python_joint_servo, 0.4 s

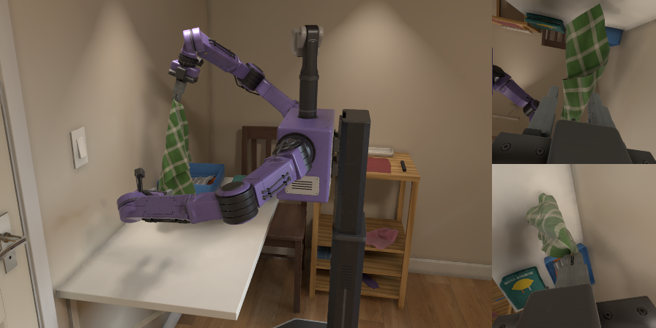R joints 126 10 97 67 -30 -133 19, 518 -3 1261, 34 -1 -94, 94 0 34, 2. L joints 69 74 98 92 143 83 -123, 492 238 988, 0 -99 -17, 100 0 0, 44. Torso joints 717. Base. Camera -71 1509 1526, 21 -93 -31, -98 -22 0
right.servo_j([2.204, 0.169, 1.690, 1.171, -0.519, -2.322, 0.327])
right.gripper.move(0.002)
left.servo_j([1.201, 1.292, 1.712, 1.604, 2.504, 1.453, -2.154])
left.gripper.move(0.044)
torso.move(0.717)
base.move(0.000, 0.000, 0.000)

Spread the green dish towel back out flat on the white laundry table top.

right.servo_j([2.204, 0.170, 1.690, 1.172, -0.520, -2.321, 0.328])
right.gripper.move(0.000)
